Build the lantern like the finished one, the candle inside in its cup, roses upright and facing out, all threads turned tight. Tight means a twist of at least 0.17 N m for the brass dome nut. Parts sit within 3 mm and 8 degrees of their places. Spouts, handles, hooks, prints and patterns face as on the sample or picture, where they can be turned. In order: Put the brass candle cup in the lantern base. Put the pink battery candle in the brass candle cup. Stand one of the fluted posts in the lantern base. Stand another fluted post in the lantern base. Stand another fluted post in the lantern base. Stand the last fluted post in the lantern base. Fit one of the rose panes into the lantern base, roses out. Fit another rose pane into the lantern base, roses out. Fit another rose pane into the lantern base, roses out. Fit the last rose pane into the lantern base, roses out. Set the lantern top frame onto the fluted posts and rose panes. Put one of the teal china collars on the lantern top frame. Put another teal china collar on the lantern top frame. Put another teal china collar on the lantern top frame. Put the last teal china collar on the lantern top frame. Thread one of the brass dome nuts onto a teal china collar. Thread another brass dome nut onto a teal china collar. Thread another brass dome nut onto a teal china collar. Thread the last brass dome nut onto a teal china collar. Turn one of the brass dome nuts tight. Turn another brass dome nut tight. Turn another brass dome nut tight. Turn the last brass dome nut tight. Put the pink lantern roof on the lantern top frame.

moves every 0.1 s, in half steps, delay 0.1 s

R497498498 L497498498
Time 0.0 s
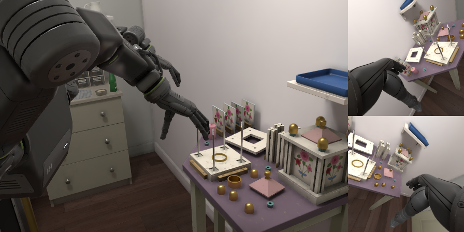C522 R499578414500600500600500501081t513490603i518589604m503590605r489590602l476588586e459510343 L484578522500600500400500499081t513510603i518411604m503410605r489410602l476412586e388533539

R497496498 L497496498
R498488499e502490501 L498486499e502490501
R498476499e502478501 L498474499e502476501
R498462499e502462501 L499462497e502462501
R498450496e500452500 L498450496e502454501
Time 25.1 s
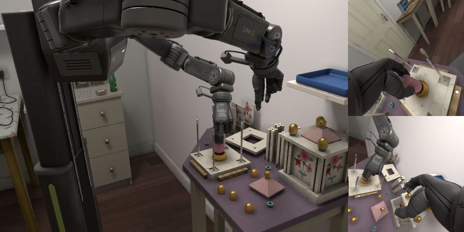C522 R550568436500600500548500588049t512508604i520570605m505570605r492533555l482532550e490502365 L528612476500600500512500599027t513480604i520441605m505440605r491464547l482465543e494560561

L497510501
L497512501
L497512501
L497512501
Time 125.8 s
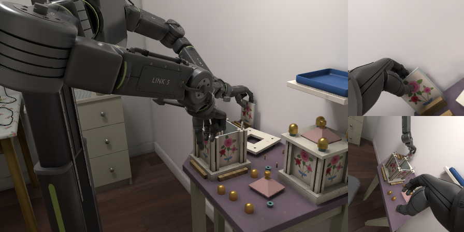C522 R512583414500600500548500588033t513516605i520562605m505562605r492534556l483533550e452513345 L569613552546586520421550466015t513475605i520447606m506447605r491466555l482467550e492539580

Lt500494500
Li500505500m500505500
Lt500501500m500505500
Li499499500m500505500
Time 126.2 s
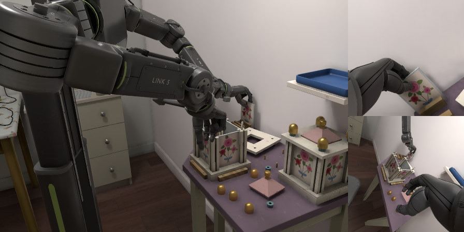C522 R512583414500600500548500588033t513516605i520562605m505562605r492534556l483533550e452513345 L569613552546586520421550466004t513470605i521453606m506452605r491466555l482467550e492539580

Lm500505500
Lt500494498i499503499m500501499
L500500500499500502500t501492498i499505499r500500498l501500498
L498498499498500503500
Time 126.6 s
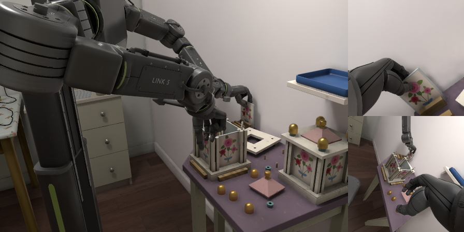C522 R512583414500600500548500588033t513516605i520562605m505562605r492534556l483533550e452513345 L569613552546587520421550466003t513470604i520454605m506455606r491466555l482467550e492539580

L497498501496500509500m499502499r500500498
L497498501493500517500t500495499r500500498l500500498
L497496501490500527500r500500498
L497496501486500532500i500503499r500500498l500499498e506468509
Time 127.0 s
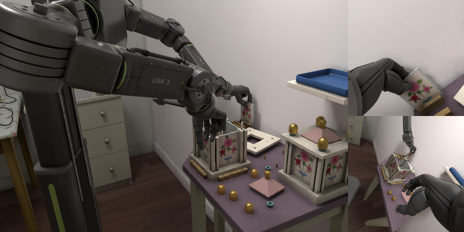C522 R512583414500600500548500588033t513516605i520562605m505562605r492534556l483533550e452513345 L568613551540590518417544464002t513469604i520455605m505454605r491466552l482467547e492538581

L497494501484500535500
L497480501487500527500
L498464499491500518500
L497456498
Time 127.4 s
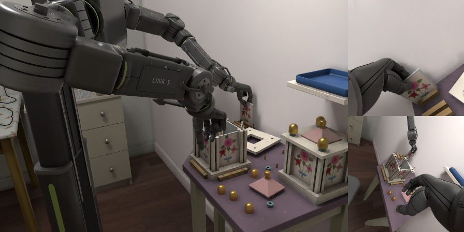C522 R512583414500600500548500588033t513516605i520562605m505562605r492534556l483533550e452513345 L568611551524597510411526462001t512469604i520455605m505455605r492466551l482466546e492533583

L497458498
L497470501
hold
hold
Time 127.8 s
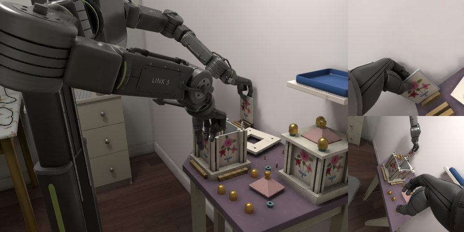C522 R512583414500600500548500588033t513516605i520562605m505562605r492534556l483533550e452513345 L567605551521597509411523461001t512469604i520455605m505455605r492466551l482466546e491530585

hold
hold
L493490493500506500500
L485480483500512500500
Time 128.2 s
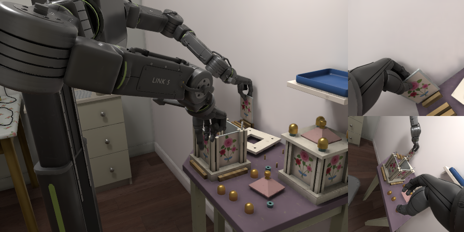C522 R512583414500600500548500588033t513516605i520562605m505562605r492534556l483533550e452513345 L568605551521597509411523462001t512469604i520455605m505455605r492466551l482466546e491529585

L474462466500524500500
L462448451500534500500
L456436440500542500500e472466527
L450428434499548502500e471464526
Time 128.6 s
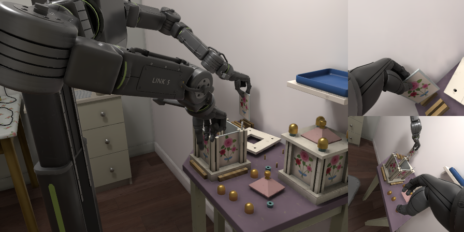C522 R512583414500600500548500588033t513516605i520562605m505562605r492534556l483533550e452513345 L563599545522597506406523475001t512469604i520455605m505455605r492466551l482466546e488527588

L448426433499550502500e472460525
L448424430499550502500
L448426430500550500500
L448430430499550502500
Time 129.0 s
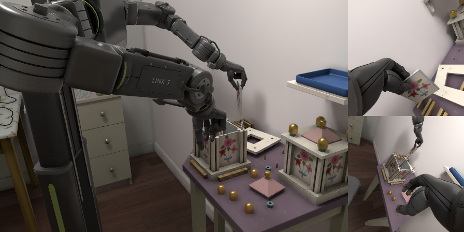C522 R512583414500600500548500588033t513516605i520562605m505562605r492534556l483533550e452513345 L555587534522597500403522501001t512469604i520455605m505455605r492466551l482466546e483521592

L448436430499552502500
L449440428499552502500
L449446428499552502500
L449452428500552500500t501495499i499503499r500499499
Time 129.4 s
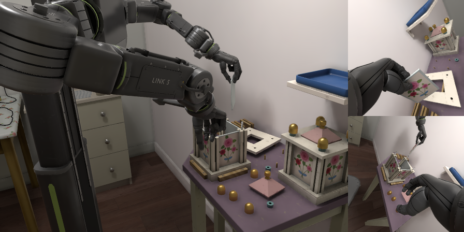C522 R512583414500600500548500588033t513516605i520562605m505562605r492534556l483533550e452513345 L547576522521598494407522530001t512469604i520455605m505455605r492466551l482466546e480517594

L448458430499550502500
L449462428499550502500
L449468428499550502500e520478492
Re506496499 L448474430499552502500e525476488
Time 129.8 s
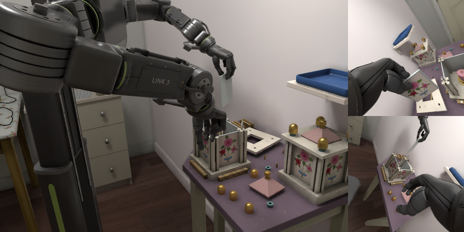C522 R512583414500600500548500588033t513516605i520562605m505562605r492534556l483533550e452513345 L539570510517598488419521555001t512469605i520456605m505455605r492465550l482466546e480514594

Re504498501 L448478430500552500500e530476484
L450480431500550500500e534474481
Re500504500 L451480429500550500500
L451482432499548502500
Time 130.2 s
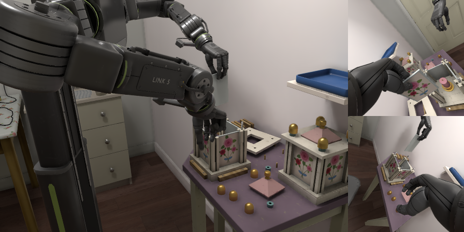C522 R512583414500600500548500588033t513516605i520562605m505562605r492534556l483533550e452512345 L530566498513598484439521576001t513469605i520456605m505455605r492465550l482466546e485510592

L458496444499542502500
L468508458499532502500
L480518475
L489522488500508500500
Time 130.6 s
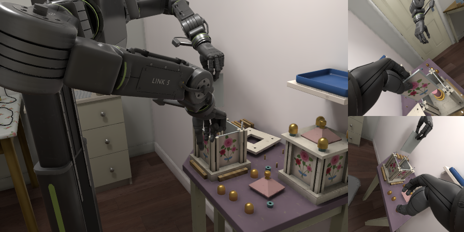C522 R512583414500600500548500588033t513516605i520562605m505562605r492534556l483533550e452513345 L524566488508598482457520588001t513469605i520456605m505455605r492465550l482466546e491507587

hold
L496508499
hold
hold
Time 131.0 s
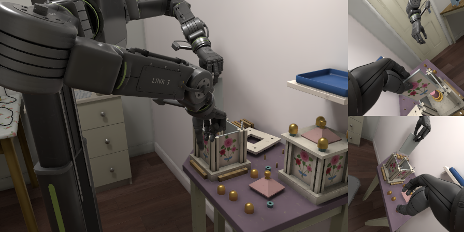C522 R512583414500600500548500588033t513516605i520562605m505562605r492534556l483533550e452513345 L523568487508598481459520589001t512469605i520456605m505455605r492465550l482466546e493508586

hold
L497502501502500501500
L498504499506498502500
L498510499508498503500
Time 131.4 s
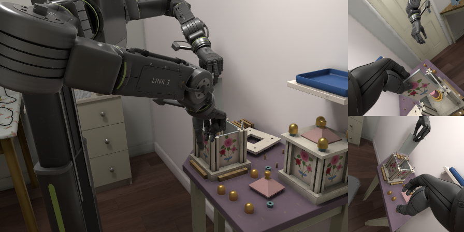C522 R512583414500600500548500588033t513516605i520562605m505562605r492534556l483533550e452513345 L523569487508598482459520589001t513469605i520456605m505455605r492465550l482466546e493508586

L498516499511498502500
L498526499
L498532499e513510492
L497532501
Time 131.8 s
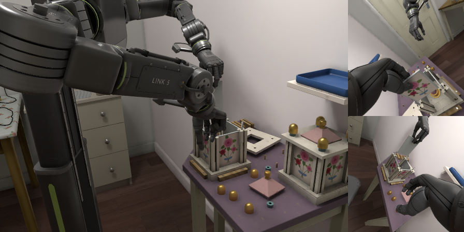C522 R512583414500600500548500588033t513516605i520562605m505562605r492534556l483533550e452513345 L523572487507599487458515589001t513469605i520456605m505455605r492465550l482466546e495509584

L497528501
L496518502
hold
hold
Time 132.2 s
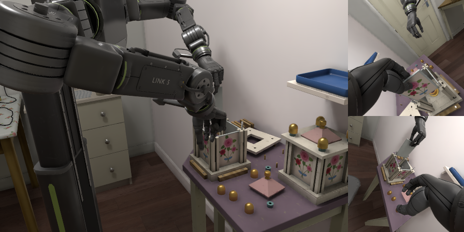C522 R512583414500600500548500588033t513516605i520562605m505562605r492534556l483533550e452513345 L523576487507599487458514590001t513469605i520456605m505455605r492465550l482466546e496511583

hold
hold
hold
L498500499502498501500
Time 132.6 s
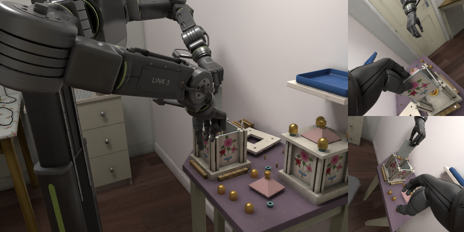C522 R512583414500600500548500588033t513516605i520562605m505562605r492534556l483533550e452513345 L523576487507599487458514590001t513469605i520456605m505455605r492465550l482466546e496512583

L498504499502496501500
L498508499
L499510502
L499510502
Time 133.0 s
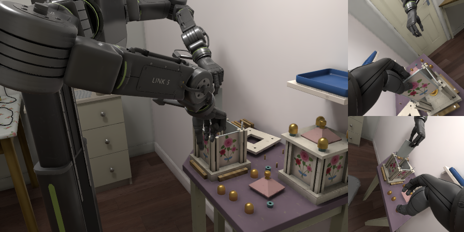C522 R512583414500600500548500588033t513516605i520562605m505562605r492534556l483533550e452513345 L523577487506599488456514589001t512469605i520456605m505455605r492465550l482466546e497512583

hold
L497504501
hold
hold
